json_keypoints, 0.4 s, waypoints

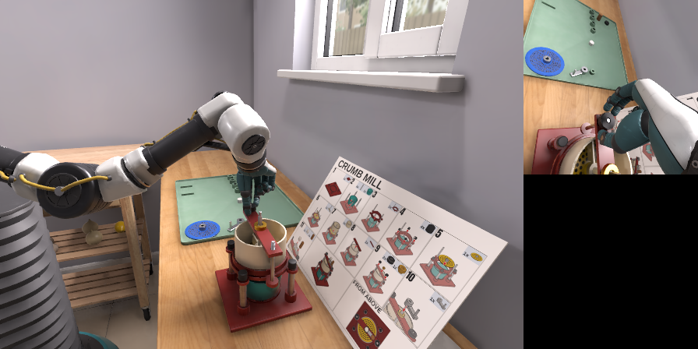R 569 -492 189, 0 0 -100, 75 66 0, 32, tips 15 23 124, 24 70 126, 6 70 126, -10 40 66, -22 39 59. Base. Camera 229 -965 490, 58 73 -36, 79 -62 1
{"arm": {"points": [569.1, -491.5, 309.1, 549.4, -508.9, 189.3, 588.2, -474.9, 189.0], "thumb": [15.0, 23.5, 124.3], "index": [24.2, 69.7, 125.6], "middle": [6.1, 70.5, 125.8], "ring": [-9.9, 40.4, 65.6], "little": [-21.6, 39.2, 59.4]}, "base": [0.0, 0.0, 0.000]}

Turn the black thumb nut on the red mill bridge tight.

{"arm": {"points": [567.9, -491.2, 309.0, 549.7, -509.3, 189.0, 586.3, -473.1, 189.0], "thumb": [14.8, 23.4, 124.3], "index": [24.2, 69.8, 125.6], "middle": [6.1, 69.8, 125.7], "ring": [-9.9, 40.4, 65.2], "little": [-21.6, 38.7, 59.8]}}
